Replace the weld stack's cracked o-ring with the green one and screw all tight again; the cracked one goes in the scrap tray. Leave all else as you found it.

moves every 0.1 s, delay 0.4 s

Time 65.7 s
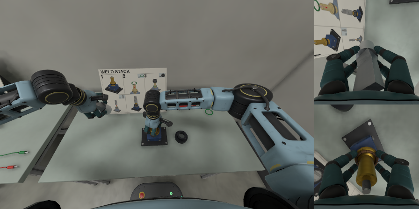C548 R496626319500600500456500410039t519472631i519527631m481528631r481472631e570558305 L435592329505590544509543410029t519523631i519478631m481478631r481523631e375546254

R502455499500501500500 Li501540476m501538479r501459475
R503449501 Li501540476m501538479r501459475
R506449505501502500500 Li501540476m501538479r501459475
R518463519504507500500 Li501540476m501538479r501459475
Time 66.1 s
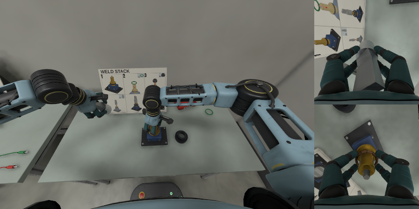C548 R496618319500600500456500410038t519473630i519527631m481527631r481473631e571554306 L435591329505590544509543410029t519523631i519478631m481478631r481523631e375546254

R532480535507513500500e523488494 Li501540476m501538479r501459475
R544497548509517501500e531493491 Li501540476m501538479r501459475
R550506555511519502500 Li501540476m501538479r501459475
R552510556511520503500 Li501540476m501538479r501459475
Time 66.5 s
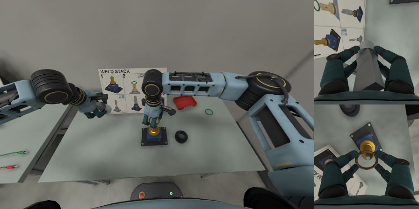C548 R497602321499600502454501411037t519473630i519527630m481527631r481473630e573547305 L435591329505590544509543410029t519523631i519478631m481478631r481523631e375546255

R552511557512520503500 Li501540476m501538479r501459475
R552512557512520503500 Li501540476m501538479r501459475
R552512557512520504500 Li501540476m501538479r501459475
R551512557512520505500 Li501540476m501538479r501459475
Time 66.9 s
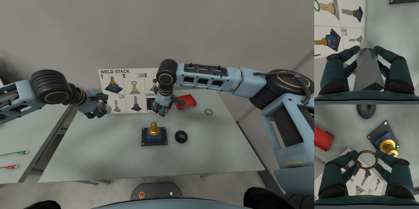C548 R512602338499599512436509423037t519473630i519527630m481527631r481473630e583546302 L435591329505590544509543410029t519523631i519478631m481478631r481523631e375546254

R551512557512520506500 Li501540476m501538479r501459475
R551512557512520506500e510509494 Li501540476m501538479r501459475
R551513556512519506500e507508495 Li501540476m501538479r501458475
R548519552512517506500 Li501540476m501538479r501458475
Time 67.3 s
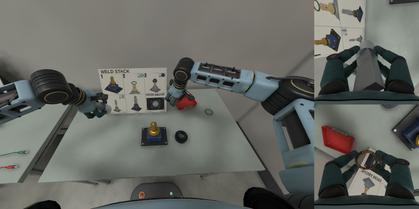C548 R529606358499597525420514441037t519473630i519527630m481527631r481473630e591549298 L435591329505590544509543410029t519523631i519478631m481478631r481523631e375546254

R542527546511515506500 Li501540476m501538479r501459475
R531538534508511505500 Li501540476m501538479r501459475
R520545521506507503500 Li501540476m501538479r501459475
R510547510 Li501540476m501538479r501458475
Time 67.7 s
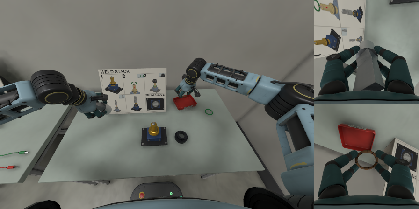C548 R545611377499593537409514462037t519473630i519527630m481527631r481473630e594553297 L435592329504590544509543410029t519523631i519478631m481478631r481523631e374547254

R504542503502502501500 Li501540476m501538479r501458475
R501529499 Li501540476m501538479r501458475
Li501540476m501538479r501459475
R500505498501500500500 Li501540476m501538478r501459474
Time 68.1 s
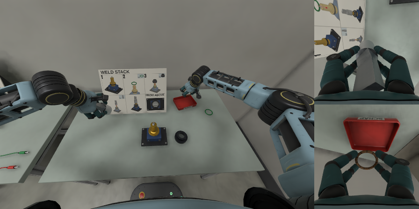C548 R554625386499590543405512472037t519473630i519527630m481527631r481473630e592560297 L435592328504590544509543410029t519523631i519478631m481478631r481523631e374547254

R500501498 Li501540476m501538479r501458475
Li501540476m501538479r501459475
Li501540476m501538479r501459475
Li501540476m501538479r501459475
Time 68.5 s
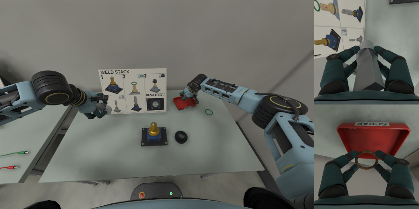C548 R554632386499590544404512473037t519473630i519527630m481527631r481473630e591563297 L435592328504590544509543410029t519523631i519478631m481478631r481523631e374547254

R500501499 Li501540476m501538479r501459475
R500509498 Li501540476m501538479r501459475
R500519498 Li501540476m501538479r501459475
R500526498 Li501540476m501538479r501459475
R500526498 Li501540476m501538479r501459475
R500519498e493506503 Li501540476m501538479r501459475
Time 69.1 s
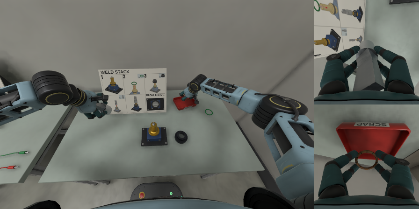C548 R554633386499590544404512473037t519473630i519527630m481527631r481473630e590564297 L435592328504590544509543410029t519523631i519478631m481478631r481523631e374547254

Li501540476m501538479r501459475
Ri501491498m501489497r501510497 Li501540476m501538479r501459475
Ri501491498m501489497r501510497 Li501540476m501538479r501459475
Ri501491499m501490498r501511498 Li501540476m501538479r501459475
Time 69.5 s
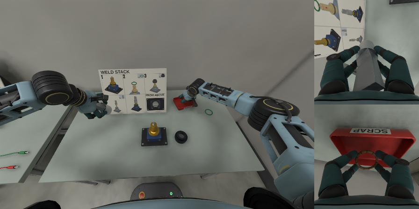C548 R554641386499590544404512473037t519473630i519527630m481527631r481473630e588567297 L435592328504590544509543410029t519523631i519478631m481478631r481523631e374547254

Li501540476m501538479r501459475
Rt500503500i501495499m501495499r501505499 Li501540476m501538479r501459475
Rt500499500i500500499m500499500r500500499 Li501540476m501538479r501459475
R500498499t500498500i500502500m500502500r500498500 Li501540476m501538479r501459475
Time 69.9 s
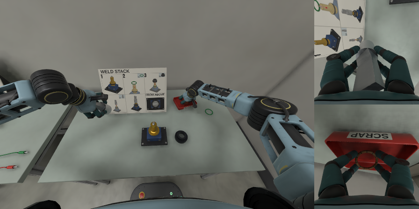C548 R554641386499590544404512473038t519473630i519527630m481527631r481473630e588566298 L435591328505590544509543410029t519523631i519478631m481478631r481523631e375546254

Rt500496500i500504500m500504500r500496500 Li501540476m501538479r501459475
Rt500491500i500509500m500510500r500491500 Li501540476m501538479r501459475
Rt500491501i500510500r500491501 Li501540476m501538479r501459475
Ri500507500r500494500 Li501540476m501538479r501459475
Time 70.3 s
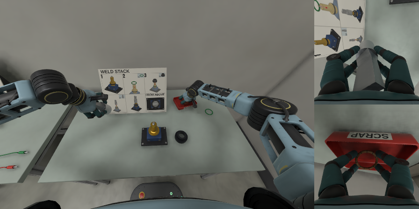C548 R554641386499590544404512473040t519472630i519528630m481528631r481471630e588566298 L435591328504590544509543410029t519523631i519478631m481478631r481523631e375546254

Rr500498500 Li501540476m501538479r501459475
Rm500501500r500499500 Li501540476m501538479r501459475
Li501540476m501538479r501459475
Li501540476m501538479r501459475
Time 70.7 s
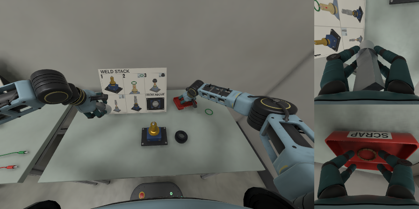C548 R554641386499590544404512473057t519463631i519536631m481536631r481463631e588566298 L435591328504590544509543410029t519523631i519478631m481478631r481523631e375546254

Li501540476m501538479r501459475
R501491498 Li501540476m501538479r501459475
R501477498 Li501540476m501538478r501459474
R504464497499508504500 Li501540476m501538478r501459474
R510459495498522510500 Li501540476m501538479r501459475
R516464492496537517500 Li501540476m501538479r501459475
R522474491495549522500 Li501540476m501538479r501459475
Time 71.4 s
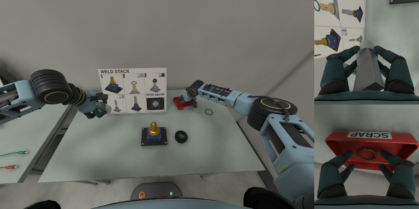C548 R554640386499590544404512473060t519462631i519538631m481538631r481462631e589565297 L435591328504590544509543410029t519523631i519478631m481478631r481523631e375546254

R525485489494556524500e513496492 Li501540476m501538479r501459475
R526492489494559524500e510498494 Li501540476m501538479r501459475
R525496489494560523500e510498492 Li501540476m501538479r501459475
R525498489495560523500 Li501540476m501538479r501459475
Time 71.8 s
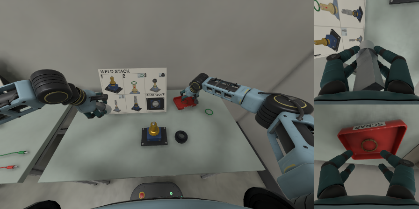C548 R557628385499591542400500499060t519462631i519538631m481538631r481462631e594561295 L435591328505590544509543410029t519523631i519478631m481478631r481523631e375546254

R525499488495560522500 Li501540476m501538479r501459475
R526498488495561521500 Li501540476m501538479r501459475
R526498488495561520500 Li501540476m501538479r501459475
R526498488495562519500 Li501540476m501538479r501459475
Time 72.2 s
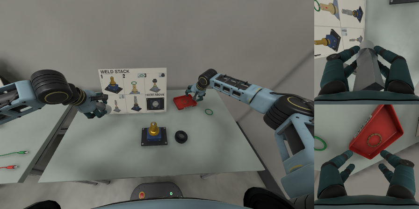C548 R565625381500593536425476562060t519462631i519538631m481538631r481462631e598560293 L435591328504590544509543410029t519523631i519478631m481478631r481523631e374547254

R525499488495562518500e507499494 Li501540476m501538479r501459475
R525499489495562517500 Li501540476m501538479r501459475
R525498489495562516500 Li501540476m501538479r501459475
R525498489496562515500 Li501540476m501538479r501459475
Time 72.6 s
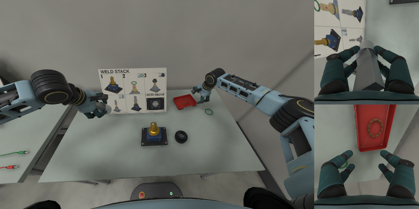C548 R573625378500595531489470595060t519462631i519538631m481538631r481462631e602562290 L435591328504590544509543410029t519523631i519478631m481478631r481523631e374546254

R526499488496563513500 Li501540476m501538479r501459475
R526501488496563512500 Li501540476m501538479r501459475
R525504488496562512500e504500496 Li501540476m501538479r501459475
R523511489496560511500 Li501540476m501538479r501459475
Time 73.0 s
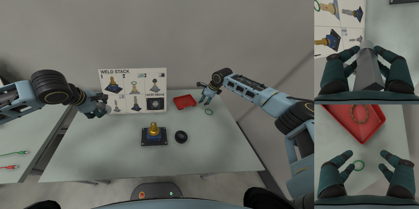C548 R582625374501597524560480578060t519462631i519538631m481538631r481462631e604561287 L435591329504590544509543410029t519523631i519478631m481478631r481523631e374546254

R519519491497549508500 Li501540476m501538479r501459475
R512527494498531505500 Li501540476m501538479r501459475
R506526497 Li501540476m501538479r501459475
R502518498 Li501540476m501538479r501459475
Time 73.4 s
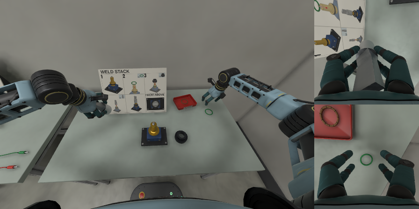C548 R590626370502598519598494519060t519462631i519538631m481538631r481462631e606562285 L435591329504590544509543410029t519523631i519478631m481478631r481523631e374546254

Li501540476m501538479r501459475
R500501498 Li501540476m501538479r501459475
Li501540476m501538479r501459475
Li501540476m501538479r501459475
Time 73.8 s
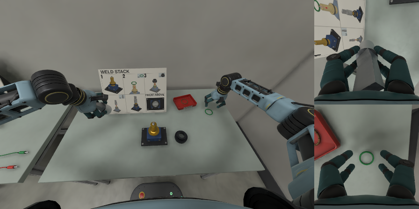C548 R594634369502599515599501483060t519462631i519538631m481538631r481462631e605565286 L435591329504590544509543410029t519523631i519478631m481478631r481523631e374547254

hold
hold
R499499499
hold
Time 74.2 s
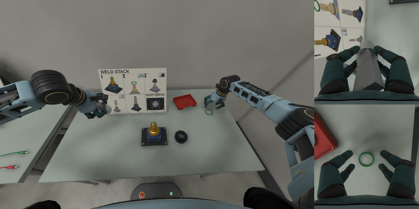C548 R594635369502599516599500483060t519462631i519538631m481538631r481462631e605565285 L435591329504590544509543410029t519523631i519478631m481478631r481523631e374547254

hold
R499499499
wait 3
R500510497
R500521497
R500525497
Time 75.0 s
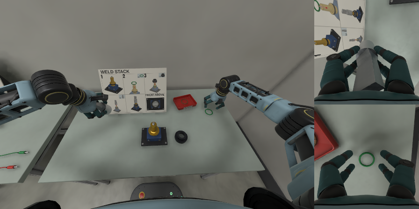C548 R594635369502599516599500484060t519462631i519538631m481538631r481462631e605565286 L435591329504590544509543410029t519523631i519478631m481478631r481523631e374547254

R500522498
R500517498
R500514498
R500509498
hold
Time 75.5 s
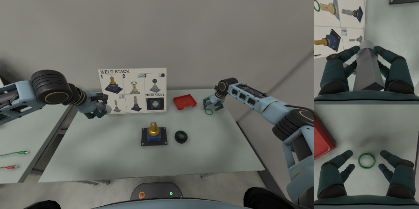C548 R594641368502599515599500484060t519462631i519538631m481538631r481462631e604568286 L435591329504590544509543410029t519523631i519478631m481478631r481523631e374547254

hold
hold
Rt500505500i500495500m500495500r500505500
R500501499
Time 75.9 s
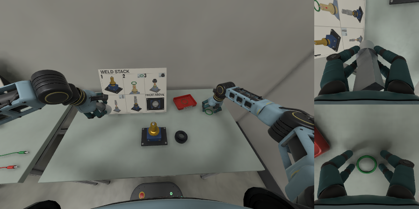C548 R594645368502599516599500484060t519462631i519538631m481538631r481462631e603570287 L435591329504590544509543410029t519523631i519478631m481478631r481523631e374547255

Rt500505500i500495500
Rt500505500i500495500m500495500r500505500
Rt500505500i500495500m500495500r500505500
Rt500505500i500495500
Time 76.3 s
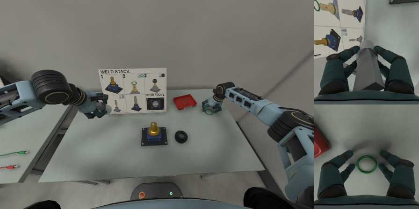C548 R594645368502599515599500484054t519465631i519535631m481537631r481463631e603570287 L435592329504590544509543410029t519523631i519478631m481478631r481523631e375547255

Rt500505500i500496500m500500501r500505500
Rt500505500i500496501
Rt500505500i500496500r500505500
Rt500505500i500495500r500505500
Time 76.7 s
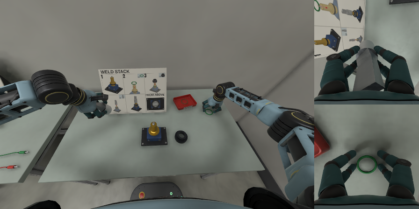C548 R594645368502599515599500484043t519471631i519530631m481535631r481466631e603570287 L435592329504590544509543410029t519523631i519478631m481478631r481523631e375547255

Rt500505500i500495500r500499500
Rt500505500i500495500r500499500
Rt500505500i500495500
Rt500505500i500495500
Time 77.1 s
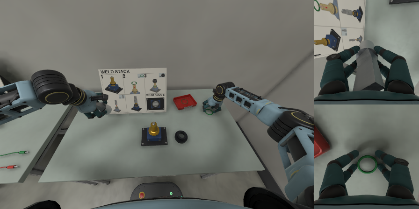C548 R594645368502599515599500483032t519477631i519525631m481535631r481469631e603570287 L435592329505590544509543410029t519523631i519478631m481478631r481523631e375547255

Rt500505500i500495500m500501500
Rt500505500i500495500
Rt500505500i500495500
Rt500505500i500495500
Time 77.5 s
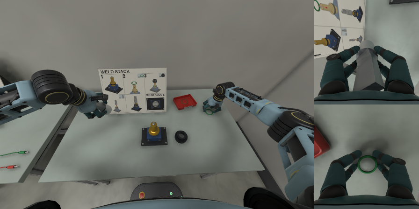C548 R594645368503599515599500483020t519484631i519519631m481535631r481469631e603570287 L435592329504590544509543410029t519523631i519478631m481478631r481523631e375547255

Rt500505500i500495500
Rt500505500i500495500
Rt500505500i500495500
Ri500495500
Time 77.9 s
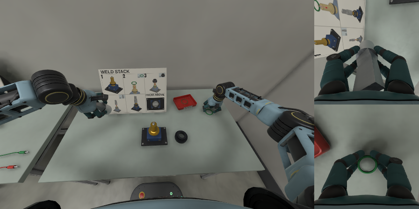C548 R594645368502599515599500483008t519490631i519514631m481535631r481469631e603570287 L435592329504590544509543410029t519523631i519478631m481478631r481523631e375547255

Ri500495500
Rt500502499i500497499m500497500r500503500
Rt500504498i500495498m500494500r500505500
Rt500505498i500495497r500506500
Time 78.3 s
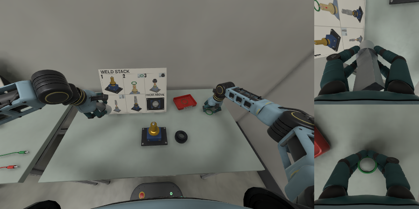C548 R594645368502599515599500483000t519495632i519509632m481535631r481469631e603570287 L435592329504590544509543410029t519523631i519478631m481478631r481523631e375547255

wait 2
Rm500494500
R501501499
hold
Rr500504499
Rt500503498
Ri500495498
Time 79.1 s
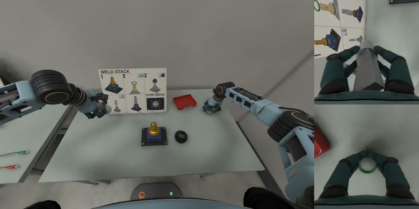C548 R594645368502599515599500483000t519496631i519509631m481533631r481471631e603570287 L435591329504590544509543410029t519523631i519478631m481478631r481523631e375547255

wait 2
R500500499
Rt500503499r500503500
R500498499i500496498
R499496499t500502499
R499493499
R500490499i500497499m500497500r500502500
R501485498t500502499m500498499
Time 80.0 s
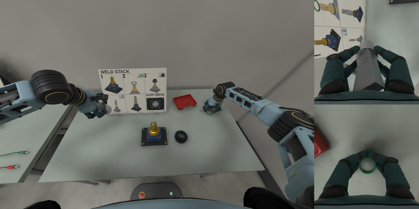C548 R594645368503599515599500484000t519496631i519508631m481532631r481472631e603569287 L435591329504590544509543410029t519523631i519478631m481478631r481523631e374547255

R500480498
R500474498e505488500
R500472499
R501478499t500501499r500502499
